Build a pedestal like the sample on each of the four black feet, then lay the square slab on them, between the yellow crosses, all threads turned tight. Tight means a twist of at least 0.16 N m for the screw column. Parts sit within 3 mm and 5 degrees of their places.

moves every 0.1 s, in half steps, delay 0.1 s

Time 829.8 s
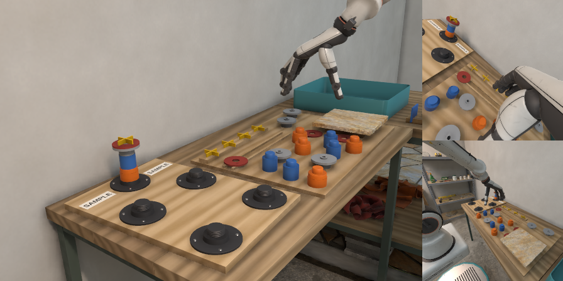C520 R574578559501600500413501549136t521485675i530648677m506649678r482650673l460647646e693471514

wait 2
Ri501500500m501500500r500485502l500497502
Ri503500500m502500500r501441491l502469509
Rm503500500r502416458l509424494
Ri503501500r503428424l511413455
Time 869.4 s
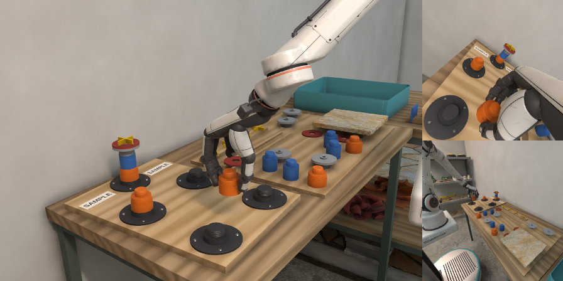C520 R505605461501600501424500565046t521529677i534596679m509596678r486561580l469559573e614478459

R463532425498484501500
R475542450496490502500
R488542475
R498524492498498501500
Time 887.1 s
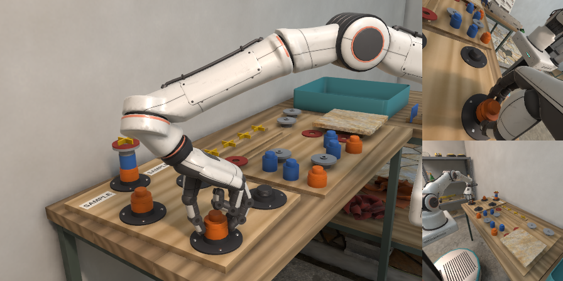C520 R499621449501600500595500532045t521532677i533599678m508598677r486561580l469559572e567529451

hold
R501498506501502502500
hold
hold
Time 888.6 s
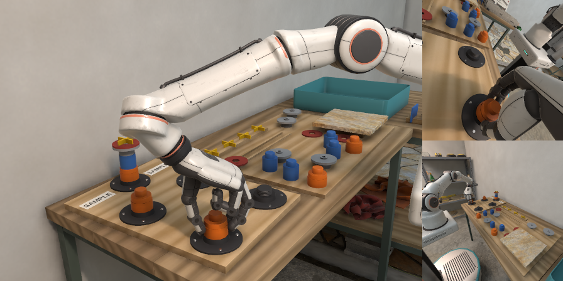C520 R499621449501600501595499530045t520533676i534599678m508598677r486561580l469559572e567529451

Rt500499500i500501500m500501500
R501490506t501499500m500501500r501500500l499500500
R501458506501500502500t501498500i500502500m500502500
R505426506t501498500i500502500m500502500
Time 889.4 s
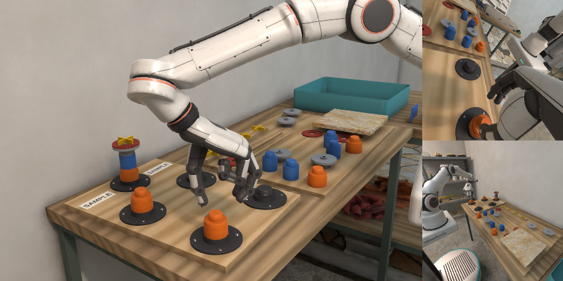C520 R506605457499600500594501534069t521521677i534612678m508611678r486559585l469557577e576511455

R577488571501484497500m501506500l501497504
R577496571501484497500r500499507l501498504
R578498573501482497500r500500503l501498504
R580498572501482497500r500500503
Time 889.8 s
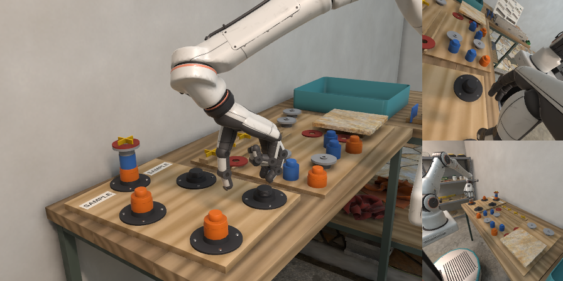C520 R523604472499600499589501546080t521515676i534617678m509617678r486558592l470554582e589494461

R577498571503484496500l500501502
R577500571504484498500
R577500571504482498500
R577498571503482496500
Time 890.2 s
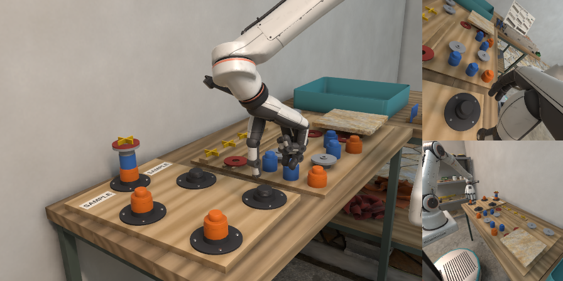C520 R539604487499600500582501558080t521515676i534617678m509617678r486558594l469555584e603483466

R577500574501482497500
R577502574502484499500
R579504575504484498500
R575506570504482498500
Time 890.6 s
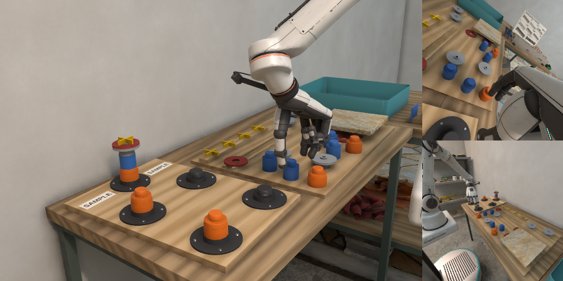C520 R556605503499600499573501568080t521515676i534617678m509617678r486558594l469555584e617477470

R570516566504484498500
R562526558504486498500
R545534540
R527536522501496497500
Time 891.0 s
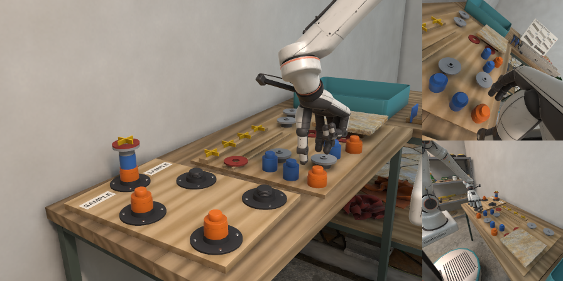C520 R569610515499600500566501575080t521515676i534617678m509617678r486558594l469555584e625474472

R512524510
hold
hold
hold
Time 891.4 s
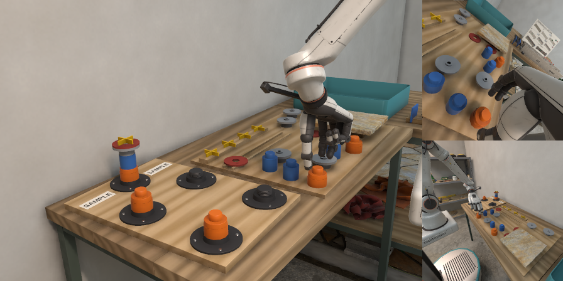C520 R570613516500600500566500575080t521515676i534617678m509617678r486558594l469555584e623475472

R502536499t500503500i499498499m500497500
R504570496503502501500t500505500i499495499m500495500
R505568497t500505500i500495500
R502542499t500505500i500495500m500495500
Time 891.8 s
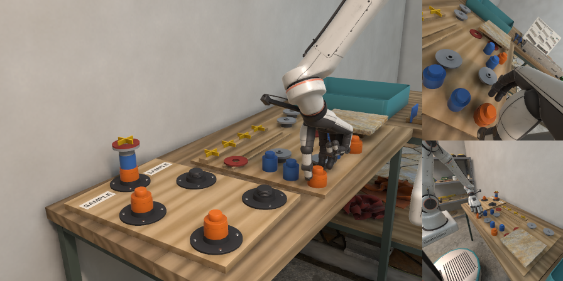C520 R570624516500600501566499575072t521519676i533613678m509613678r486558594l469555584e614478474

R501518502t500504500i500495500m500495500
Rt500504500i500495500m500495500
Rt500504500i500496500m500495500
Rt500504500i500496500m500495500
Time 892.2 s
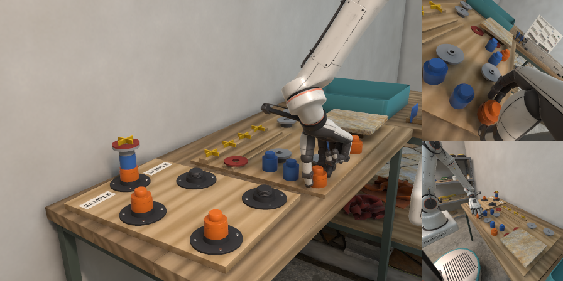C520 R570626516500600501566499575061t521524676i534607678m509607678r486558594l469555584e612479474

R502500499t500504500i500496500m500495500
Rt500504500i500496500m500495500
Rt500504500i500496500m500495500
Rt500504500i500496500m500495500
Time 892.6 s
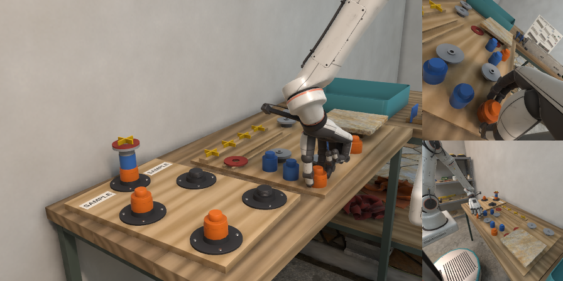C520 R570626516500600501566499575051t522529677i533602678m509601678r486558594l469555584e612479474

Rt500504500i500496500m500495500
Rt500499500i500496500m500501500
Ri500496500
Rt500502500i500501500m500499500
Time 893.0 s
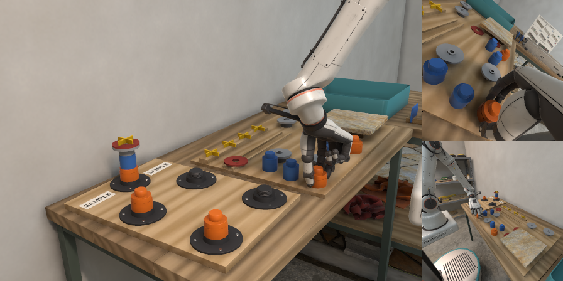C520 R570626516500600501566499575049t522529677i534598678m509600678r486558594l469555584e612479474

Rt500509499i500499500m500495499r500500498l501500499
Rt501515498i499497499m500492498r500500496l501501496
Rt501517497i499493499m499492498r500500496
Rt501515497r500500496l501501496
